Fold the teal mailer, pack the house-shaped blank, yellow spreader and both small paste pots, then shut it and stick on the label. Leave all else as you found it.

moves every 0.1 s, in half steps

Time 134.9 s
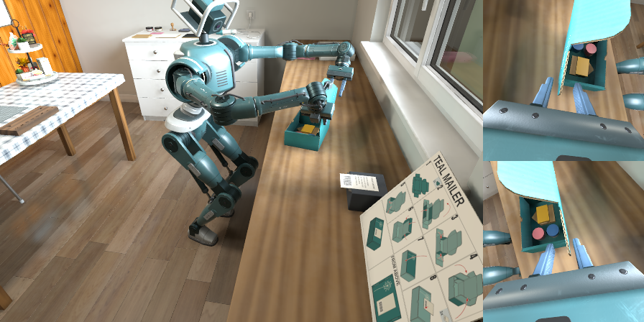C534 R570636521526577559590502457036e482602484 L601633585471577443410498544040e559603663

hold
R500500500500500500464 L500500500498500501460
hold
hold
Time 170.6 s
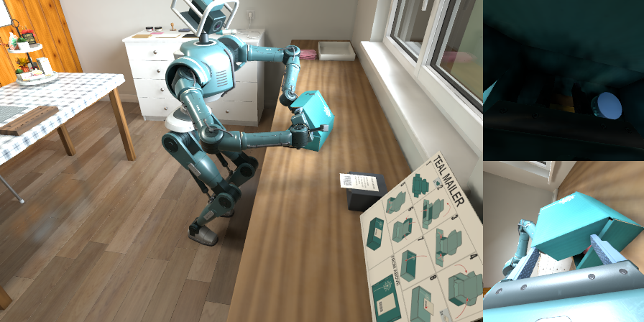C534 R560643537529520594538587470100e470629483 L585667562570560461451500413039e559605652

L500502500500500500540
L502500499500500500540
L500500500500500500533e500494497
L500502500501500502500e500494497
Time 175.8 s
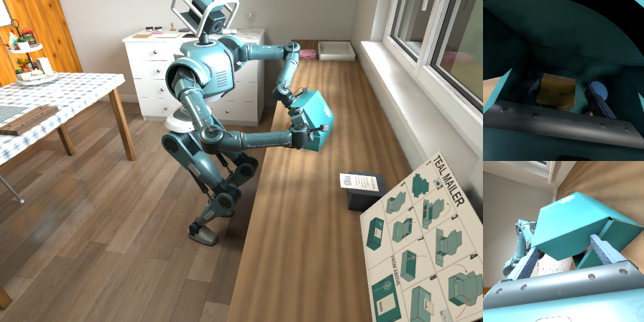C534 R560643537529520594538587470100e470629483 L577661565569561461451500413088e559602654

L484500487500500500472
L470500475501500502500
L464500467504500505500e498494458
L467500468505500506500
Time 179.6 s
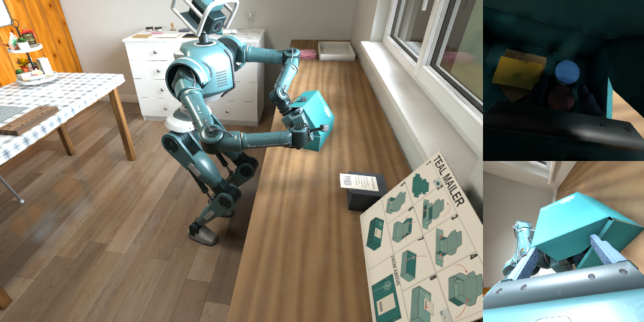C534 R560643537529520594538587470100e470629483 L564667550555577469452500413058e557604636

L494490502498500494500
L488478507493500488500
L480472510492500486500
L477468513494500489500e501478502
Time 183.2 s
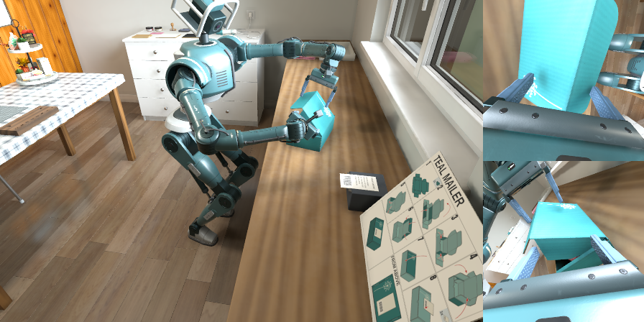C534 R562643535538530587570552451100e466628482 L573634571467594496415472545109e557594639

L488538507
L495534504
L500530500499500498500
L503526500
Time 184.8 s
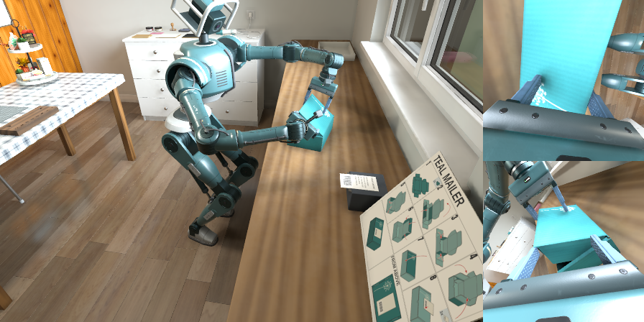C534 R561643535538530588571552452099e466629482 L575642570470595495414476545083e558598640

R492500483500500500460
R484502464500500500460
R475504439501500502460
R472504425498500501460 L500512500500500500500
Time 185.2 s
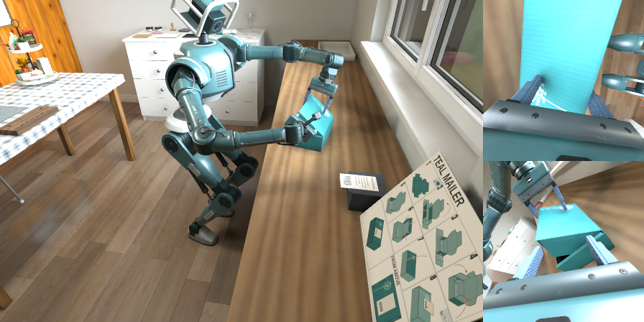C534 R558643529538530588571552452080e463628480 L575643570471595494414476545082e558598640

R477502416494500499460 L497518502497498492500
R484502416489500496500e489478489 L492526503492494483500
R492502415483498491500 L489530506490494480500
R496504414474498487500 L489532506488496479500e507506548
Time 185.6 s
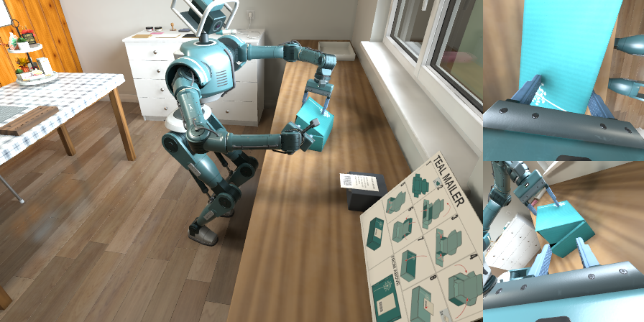C534 R555643511539535585572546448044e460624478 L574646570482598488411489544083e559599648

R503506414465498484500 L492532506490498480500
R506506411457498481500 L494532505490500480500
R511506410449498477500 L494534505492500483500
R517508408441498473500 L494532505493500485500
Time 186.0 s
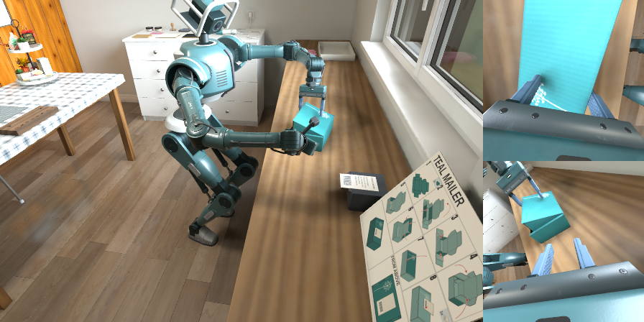C534 R556644492544553573578518440040e462620477 L572650571499598479410508543084e559600656

R524510405428498467500 L495526504
R529512401422496465500e488476491
R535514399415496460500e477480490 L500514503504500505500
R544516394408496458500
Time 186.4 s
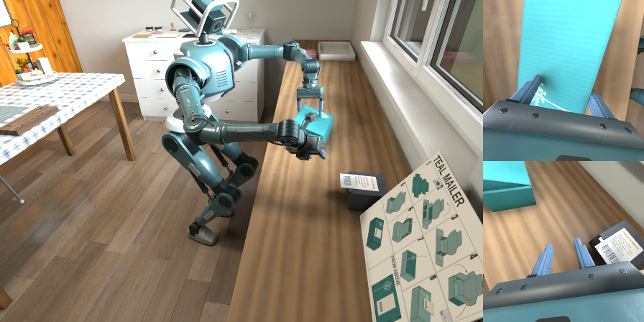C534 R561646472558571539578465448040e460615475 L572652571504597477411514543084e559601659

R552516395404496456500
R555516398408496458500
R536512436439498471500
R514506476
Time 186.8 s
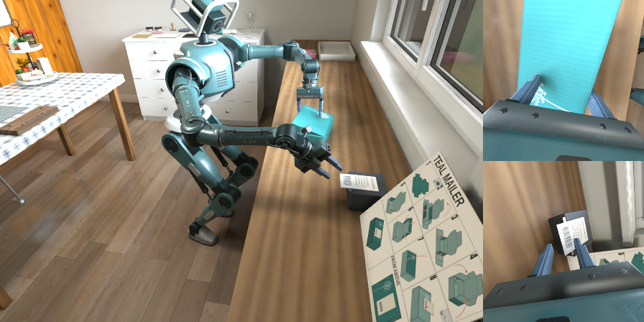C534 R570648453576565501564425484040e458617475 L572652571504597477411514543084e559601659

hold
hold
hold
hold
R503504500
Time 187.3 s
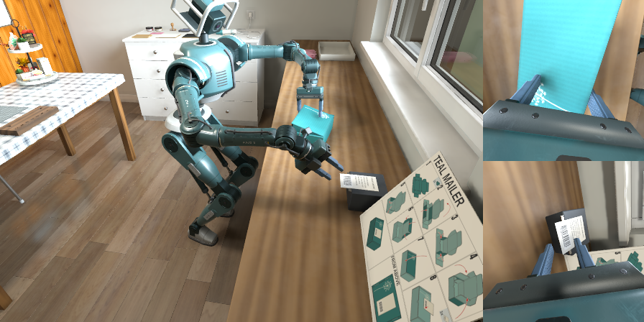C534 R571648453577564500563424485040e457617475 L572652571504597477411514543084e559601659

hold
hold
hold
L494512505506500511526
L488510507508498514500
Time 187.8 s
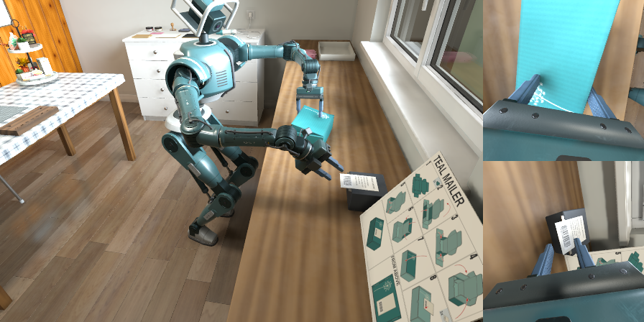C534 R571649453577564500563424485040e457617475 L571652571502598478411511543092e559601658

L486508508508498517500
L487502506507498515500
L491500505
L494504502
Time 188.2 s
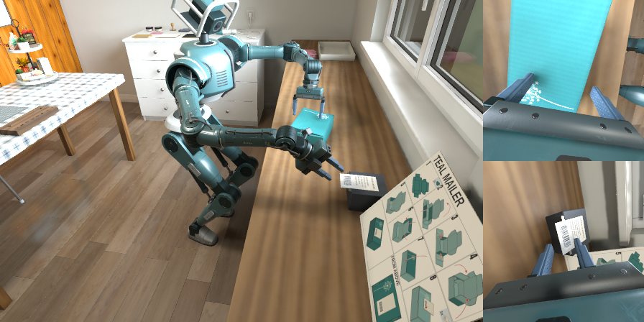C534 R571649453577564500563424485040e457617475 L569652572495598481410504543110e559602657

L494512502501500502500
L494520502
L497524502501500504500
L497526502503500508500
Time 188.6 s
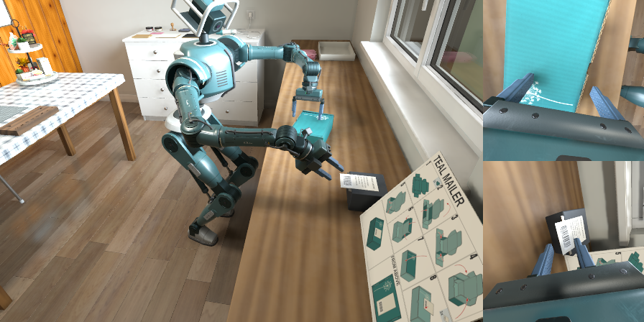C534 R571649453577564500563424485040e457617475 L568655573495598481410504542110e559603658

L498520501
L497520502505500506500
hold
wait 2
R512510499 L497496502503500508460
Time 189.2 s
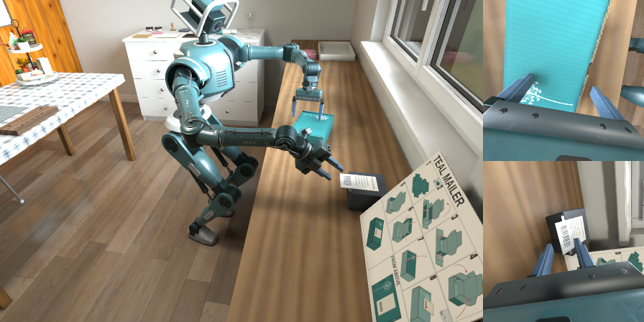C534 R571649453577563500563424485040e457617475 L568655573496598481410504542110e559603657

R522520495 L500474503503498508460e502478496
R529524498 L511456501504486505460e501470494
R526520497 L527448505504472499460
R523518500 L545452508506452495460
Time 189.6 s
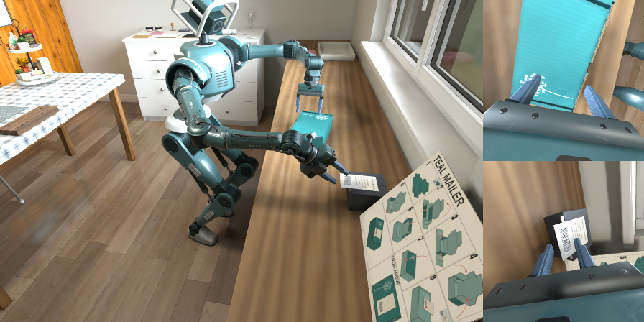C534 R576653452577564500563424485040e463619477 L571648573495598483406501533080e559598657

R518516501 L564458513508432491460
R510510500 L581458515511412489460
L586464519510406487460e496462475
L558478513507436489466
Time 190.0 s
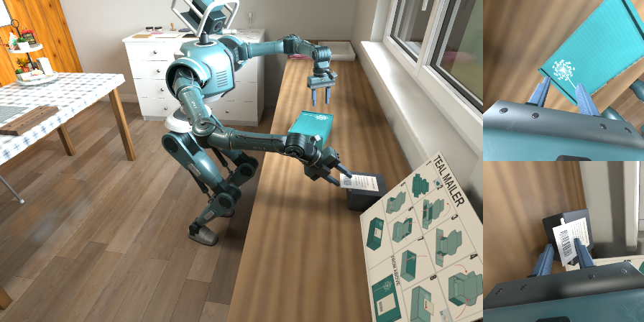C534 R578655452577564500563424485040e466620478 L586639576510599492403508477044e559591653

L522492505503474495500
R500500500
L500502500500500500500
hold
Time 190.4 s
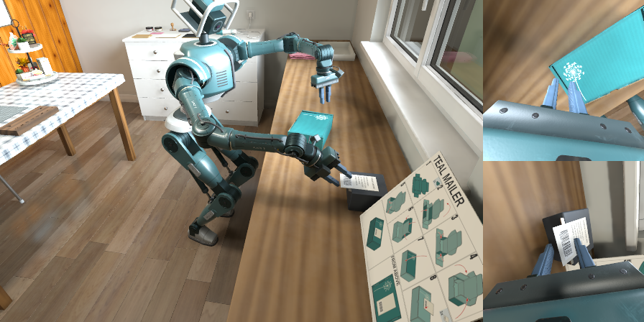C534 R578655452577564499563424485040e466620478 L589638577513599495407510465019e559590652

L500500500
R500498500
R499498498 L497498500
R499498498
hold
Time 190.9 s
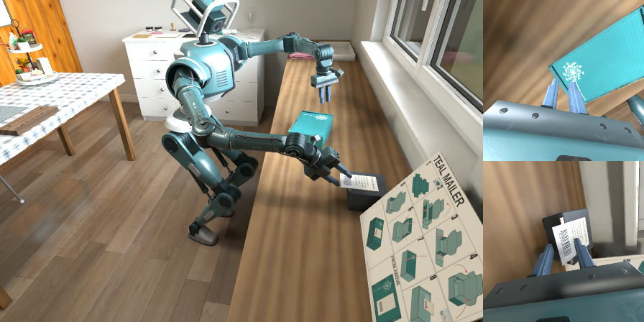C534 R578655452577564499563424485040e466620478 L589638577513599494407510466019e559590652

hold
R500500500500500500460
hold
hold
hold
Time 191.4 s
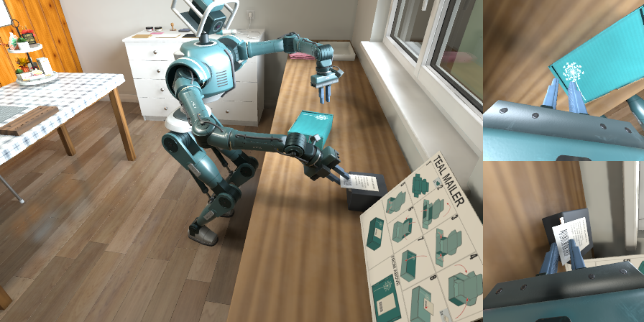C534 R578655452577564500563424485017e466620478 L589638577513599494407510466019e559590652

hold
hold
hold
R504516499501500502500
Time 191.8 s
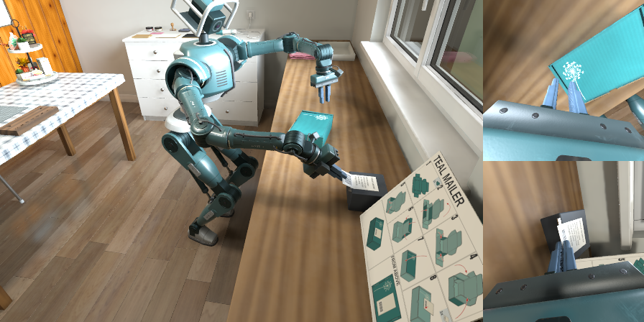C534 R578652452578562500562422486002e465619478 L588638577513599494407510466019e559590652

R506510498
R512498499
R513494497
R507500499
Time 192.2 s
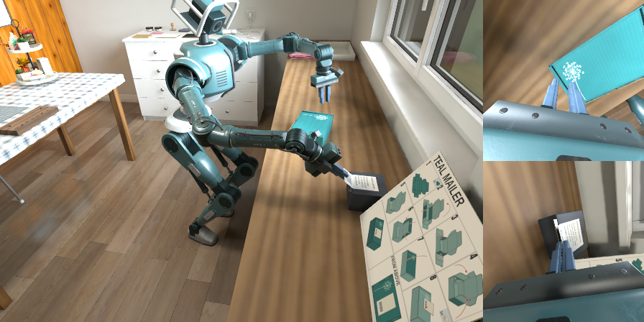C534 R579650452578563500563423486000e466618478 L588638577513599494407510466019e559590652

hold
hold
R497490500
R487474500
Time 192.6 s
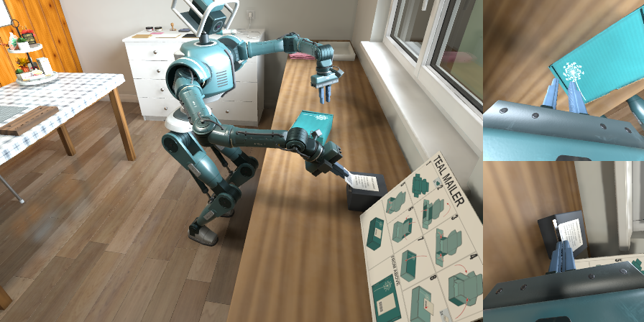C534 R578649452577563500563423486000e467618478 L589638577513599495407510466019e559590652

R480446498 L500500500
R482422499e482464486
R483400501
R483396501
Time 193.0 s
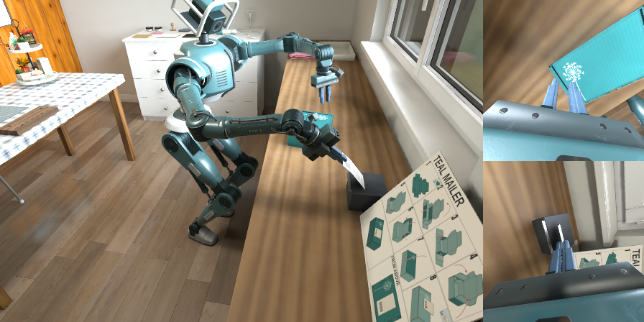C534 R575632452578563500562423485000e463612476 L589638577513599494407510466019e559590652

R481420502
R483452511500500500500
R488486530498502497500
R491500553498504494500
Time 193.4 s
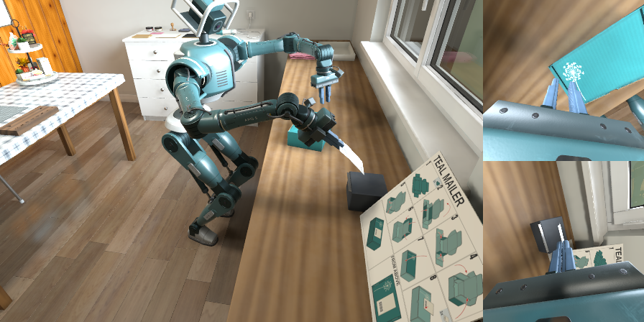C534 R572624456578562499561422485000e459608474 L589638577513599494407510466019e559590652

R496512582495504491500
R500514604496506488500
R501516621494508487500
R502516636495508484500
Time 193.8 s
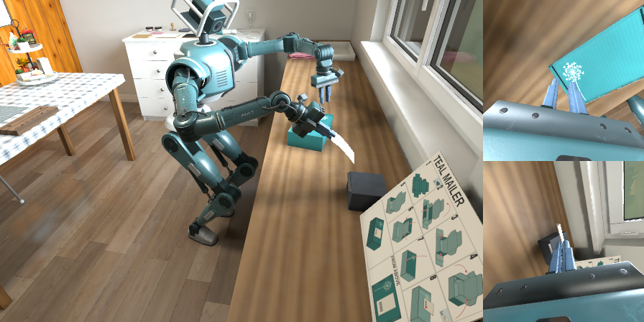C534 R571627478583555493554417486000e453611473 L589638577513599494407510466019e559590652

R505518642495508484500
R506520643495508484500e531528511
R501518634496508485500e545536518
R496516628496508485500
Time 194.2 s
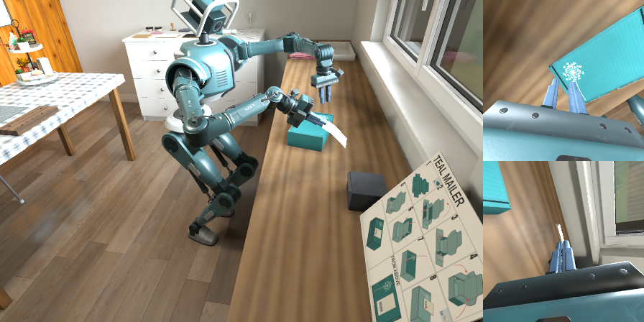C534 R571631508588546487544411486000e459617476 L589638577513599495407510466019e559590652

R492514616496508485500
R489516613496506485500
R487516610497506487500
R485516611496506488500
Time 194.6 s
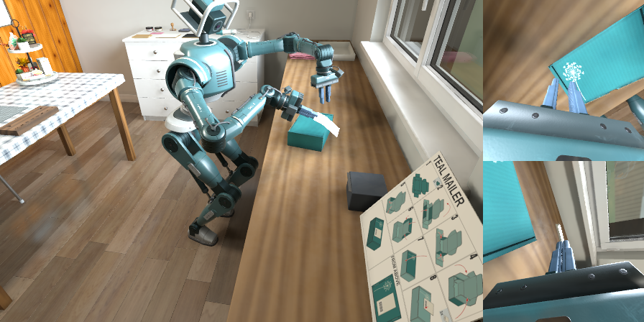C534 R568634531591536482534407487000e470628483 L589638577513599495407510466019e559590652

R483514610496506488500
R480516610496506488500
R479518609496508488500e563544577
R480516600496506488500e558534577
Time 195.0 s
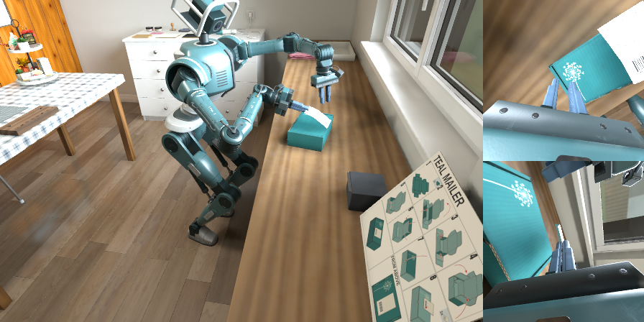C534 R564637554593528477525404489000e484638498 L589638577513599495407510466019e559590652

R487510564
R496504524499502498500
hold
R500500500
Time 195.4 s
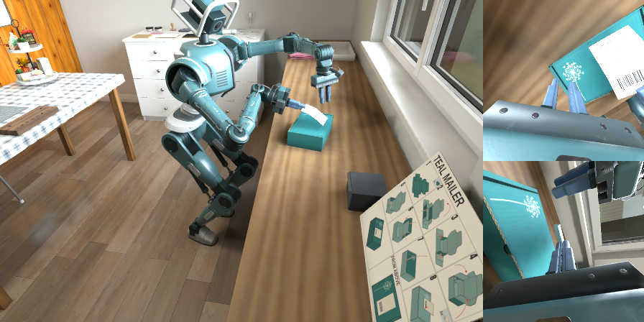C534 R563638560594525475523403489000e489641505 L589638577513599495407510466019e559590652

R499502498
R497518500500498500500
R497536502 L498502494500498500500
R494540502 L490512455498490501500
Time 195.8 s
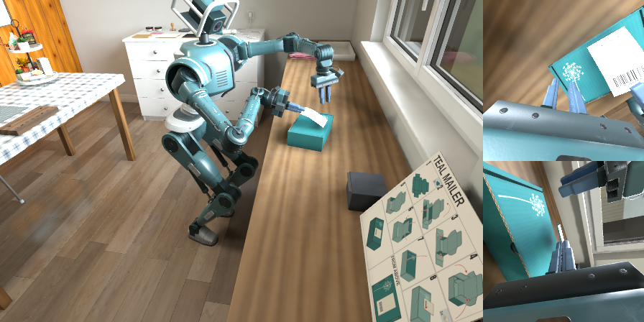C534 R562642560594525476524403489000e487642504 L588638576513599495407510464019e559590651

R492534503 L478522413498484504500
R493528501 L465530395502492506500
R494526502 L461532406505504509500
R494524502 L467538432505510509500
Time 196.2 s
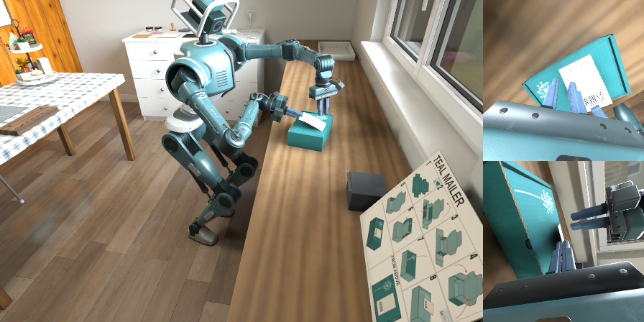C534 R561648561594526476524403489000e484645504 L581644556507600497408505462019e555593632

R495524504 L477540457503510508500
R495526504 L488544479e490514475
R495524504e492506499 L497544492e497516490
R497514500 L500536500500500500500
